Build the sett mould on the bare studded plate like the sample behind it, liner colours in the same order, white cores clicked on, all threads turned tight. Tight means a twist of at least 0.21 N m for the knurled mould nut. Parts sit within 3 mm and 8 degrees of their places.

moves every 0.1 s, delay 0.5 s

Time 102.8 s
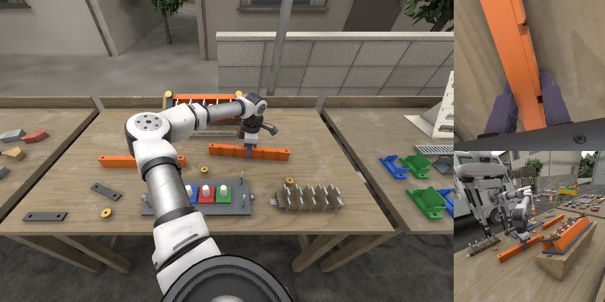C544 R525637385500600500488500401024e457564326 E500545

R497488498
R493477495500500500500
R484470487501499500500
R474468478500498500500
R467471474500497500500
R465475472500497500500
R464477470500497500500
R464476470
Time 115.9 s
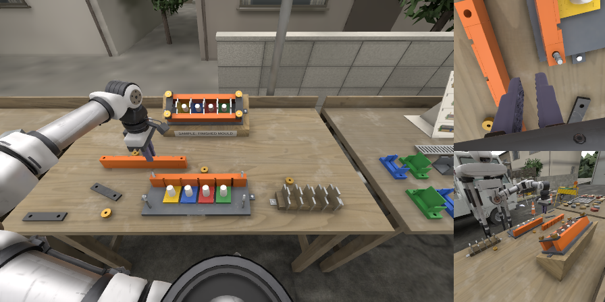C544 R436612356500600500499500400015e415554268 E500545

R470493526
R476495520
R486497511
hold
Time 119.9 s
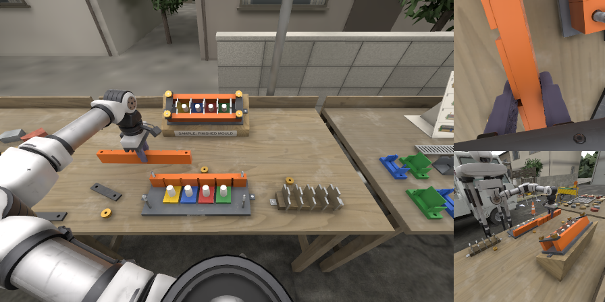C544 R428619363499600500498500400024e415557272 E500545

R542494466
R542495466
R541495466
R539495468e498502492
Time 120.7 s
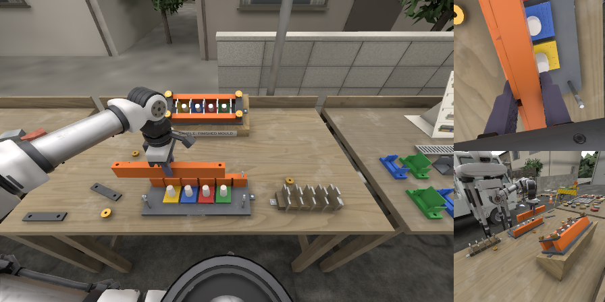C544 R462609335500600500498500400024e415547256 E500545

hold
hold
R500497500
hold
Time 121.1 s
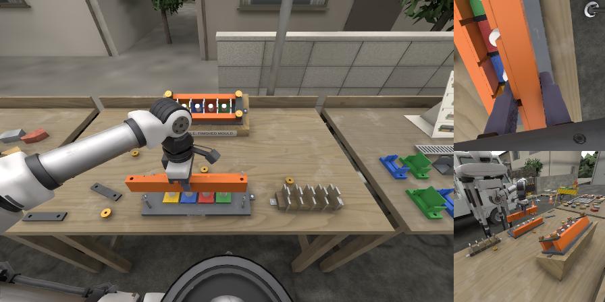C544 R474611324500600500499500400024e414551256 E500545

R500499500
R500501499
R500502499
R500502500
R500502500
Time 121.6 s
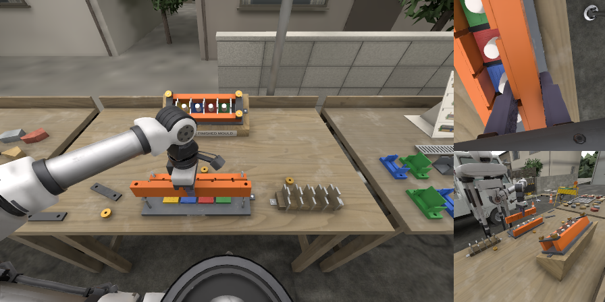C544 R476612323500600500498500400024e414551256 E500545

R500502499
R501503499
R501503500
R500502500
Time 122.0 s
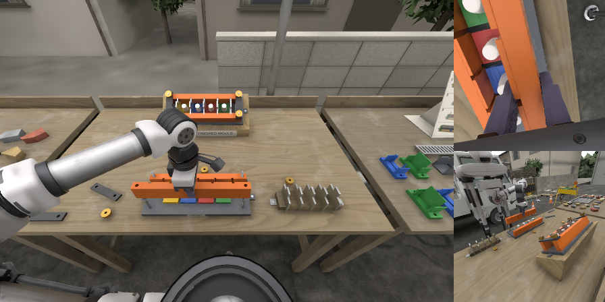C544 R475614323500600500499500400024e414552256 E500545

R500502500
R500502500
R500502500
R500502500
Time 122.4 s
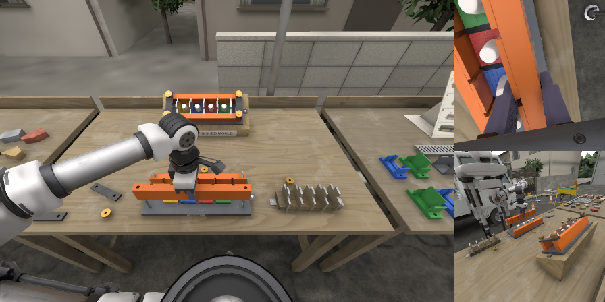C544 R476617323500600500499500400024e413553257 E500545

R500502500
R500502500
R500502500
R500502500
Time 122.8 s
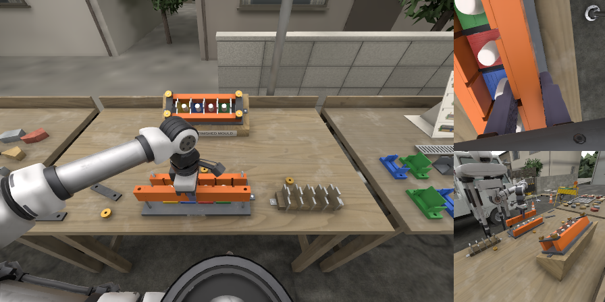C544 R476619323500600500499500400024e413554257 E500545

R500502500
R501503499
R501504500
R500504500
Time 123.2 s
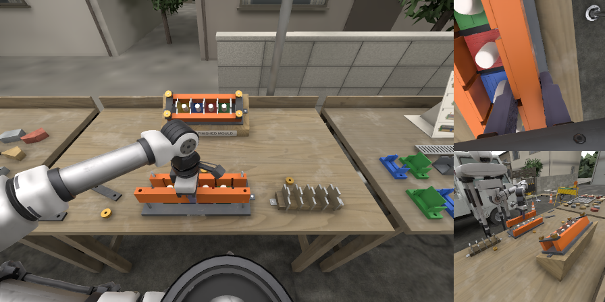C544 R475621323500600500499500400024e413555257 E500545

R499496500500500499500
hold
hold
hold
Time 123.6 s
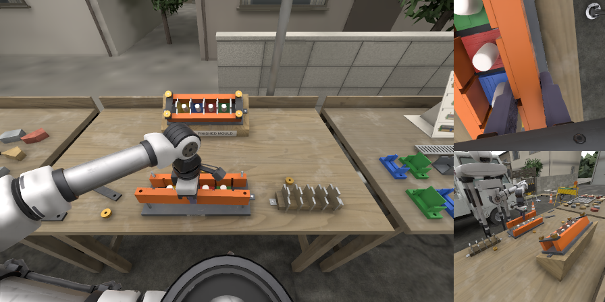C544 R476623323499600500499500400024e413555259 E500545

hold
hold
R499495500501500499500
R500494500
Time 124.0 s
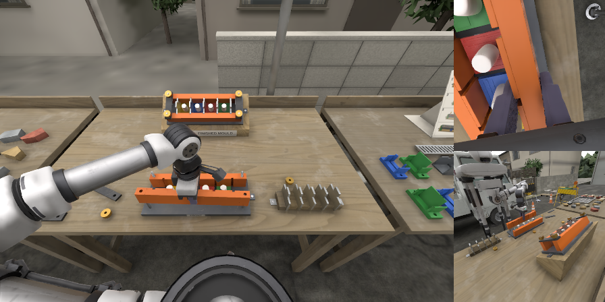C544 R476623323499600500499500400024e413555258 E500545

hold
R500495500
R500496500
R500497501
hold
R500497499
R501497498
R502497499
R502498500
R500498500
R498499500
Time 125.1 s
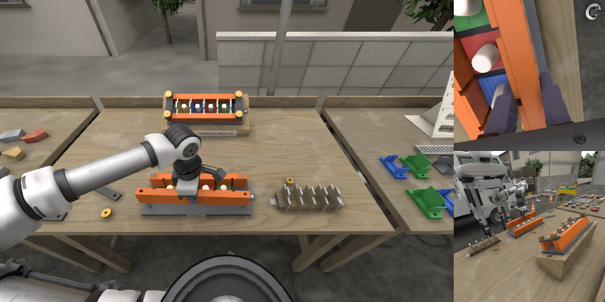C544 R476623323499600500499500400024e413555258 E500545

R499501500
R500503500
R501505500
R500497500500500500500
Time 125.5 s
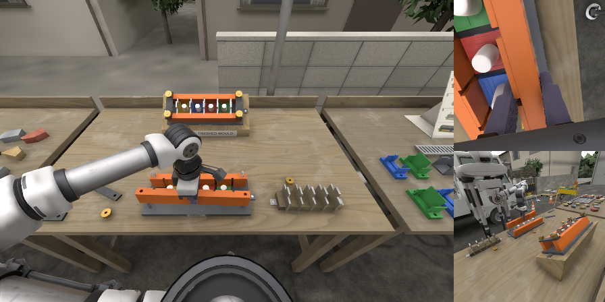C544 R476623323499600500499500400024e413555259 E500545

R500497500500500499500
hold
hold
hold
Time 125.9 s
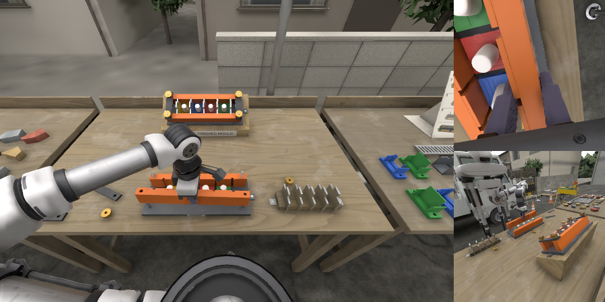C544 R476623323499600500499500400024e413555259 E500545

hold
hold
R501496500
R501496499
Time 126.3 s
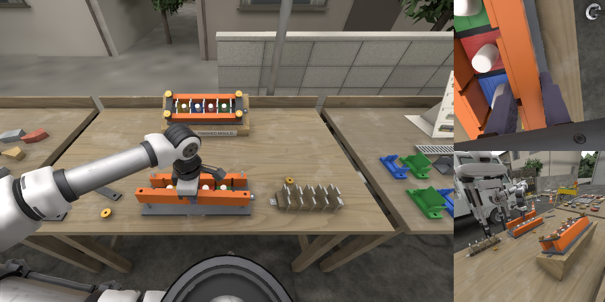C544 R476623323499600500499500400024e413555258 E500545

R501497499
R501498499
R501499498
hold
R501499499
R501498502
R500497501
R499497499501500500500
R501497499
R503498499
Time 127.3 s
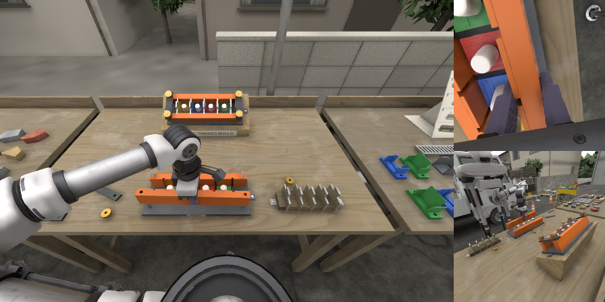C544 R476624323500600500499500400024e413556258 E500545

R502500500
R501502499
R501502499
R501502499
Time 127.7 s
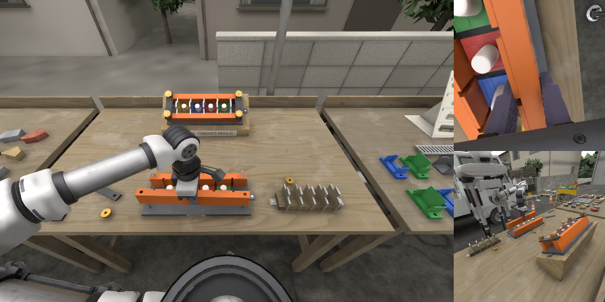C544 R476624323500600500499500400024e413556257 E500545

R501503500
R501503500
R501502499
R501502499
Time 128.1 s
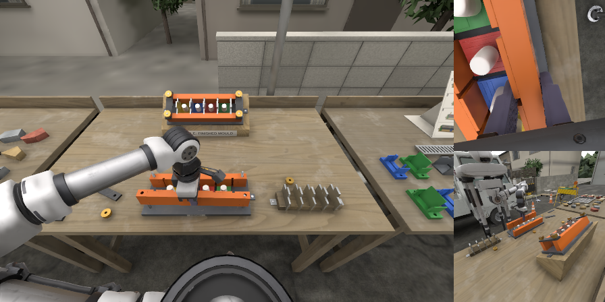C544 R476625323501600500499500400024e413557257 E500545

R501502500
R502503500
R502503500
R502503499
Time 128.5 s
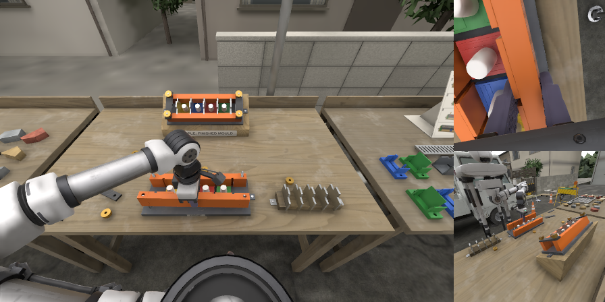C544 R476628323500600500499500400024e412558258 E500545

R502503499
R502505499
R502504500
R502504500
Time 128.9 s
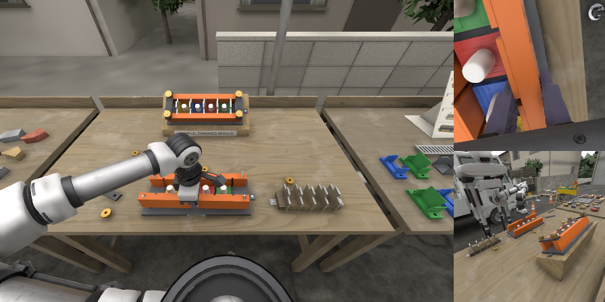C544 R476630323499600500499500400024e412558259 E500545

R502504500
R502505500
R501497500
hold
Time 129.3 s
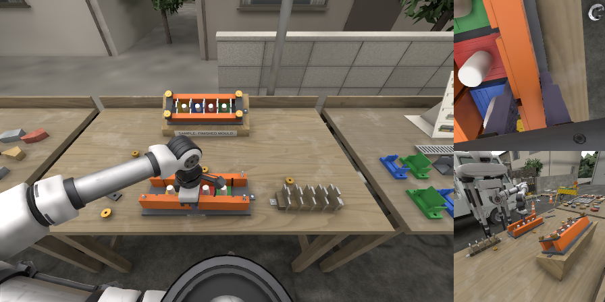C544 R476632323499600500499500400024e412559259 E500545

hold
hold
hold
hold
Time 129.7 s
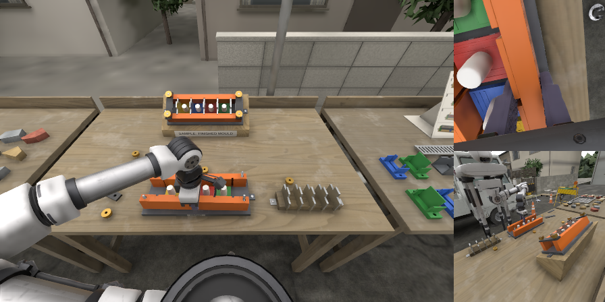C544 R476632323499600500499500400024e412559259 E500545

R502496499
R502495499500499500500
hold
hold
hold
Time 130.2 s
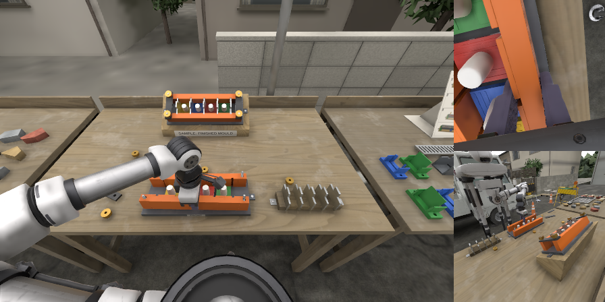C544 R476632323500600500499500400024e412559259 E500545

R501497499
R501499499500499500500
R501502499500498500500
R501503499
R502503499
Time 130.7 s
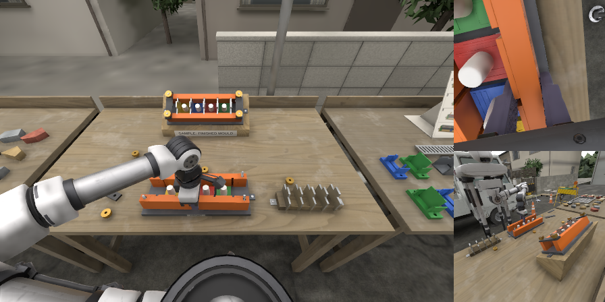C544 R476631323501600500499500400024e412559259 E500545

hold
hold
R500497500500500500500
hold
hold
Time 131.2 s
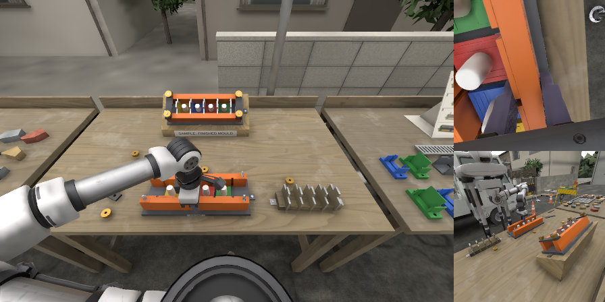C544 R476633323501600501500501400024e412560259 E500545

hold
hold
R501496499500499501500
R501499499500499501510
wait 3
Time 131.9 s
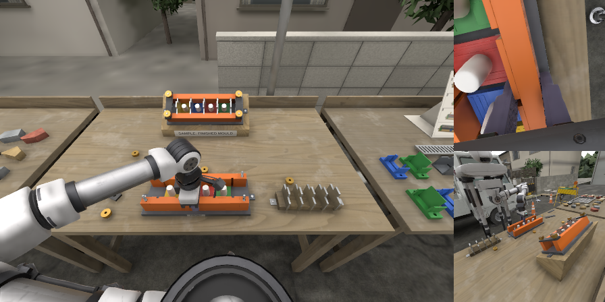C544 R476634323501600500500500400024e412561259 E500545

hold
hold
hold
hold
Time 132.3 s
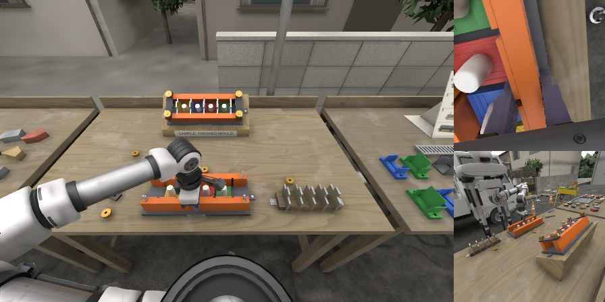C544 R476633323501600501500501400034e412560259 E500545

R500487500
R502473500500498500500
R515468502500489500500
R530472504499478500488
R543479506499472500500
R550485507500469500500e518483548
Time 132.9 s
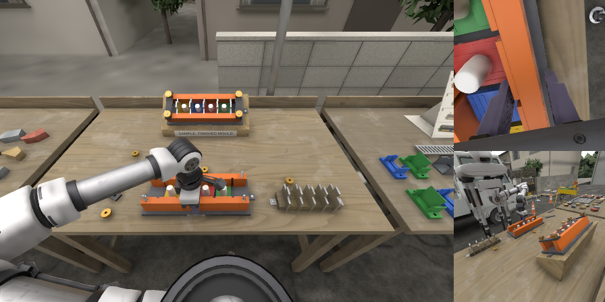C544 R476633323500600500500500400034e412559259 E500545

R553489506500467500500e520495554
R553491507500467500500e522505557
R553495507500467499500e528503555
R554499507500467499500e532502553
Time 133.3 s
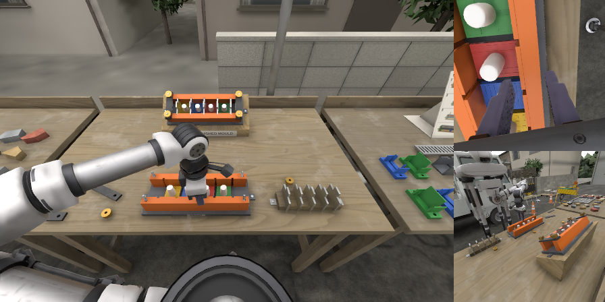C544 R485620324500600500523500403034e417549269 E500545

R554501506500467500500e538497550
R554501506500467500500e542500548
R553501506500467500500e542503543
R550501506500469500500e544499536
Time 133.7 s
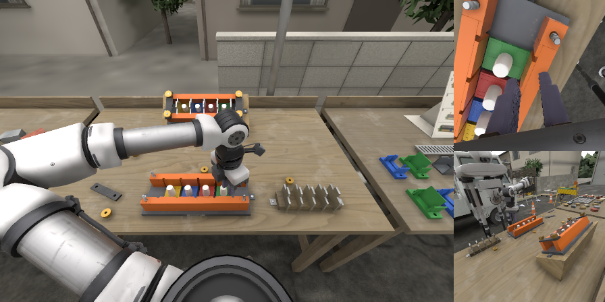C544 R508615326500600500565500424022e427548293 E500545

R542501505501474500500e537499527
R532500504501481499500e527509521
R517500503500489499500e513512512
R505500501e504506504
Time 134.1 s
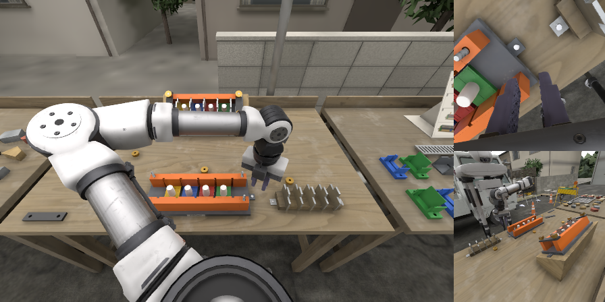C544 R532616329500600499593500464022e445549314 E500545

Re500501500
hold
R500502499
R504508496
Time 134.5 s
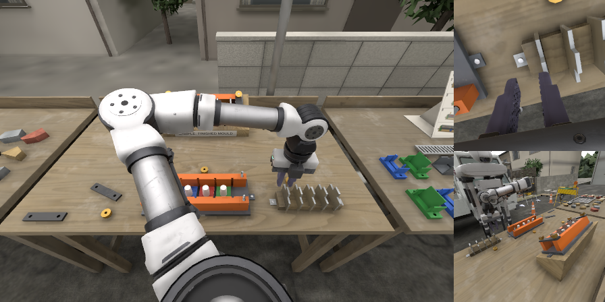C544 R548616331500600500600500498022e458551323 E500545

R507515494
R506519495501500500500
R503520497
R501516499
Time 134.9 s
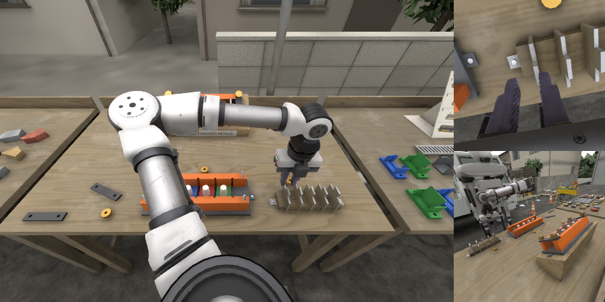C544 R548616331501600499600499499022e458551323 E500545

R500512500
R500506500
R500502500
hold
